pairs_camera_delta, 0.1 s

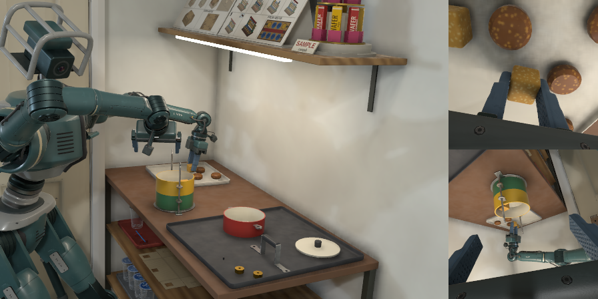R -201 -4 1677, -9 49 87, -100 -3 -9, 110. L -137 74 2376, -23 96 16, 46 25 -85, 32. Base. Camera 725, 5 -97 -26

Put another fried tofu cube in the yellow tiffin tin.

R: position x=+0 y=+0 z=+0 | L: position x=+6 y=-22 z=-35 rotation rx=+0.1 ry=-0.2 rz=+0.0 grip=-3 | base forward=+0 left=+0 turn_left=+0.0
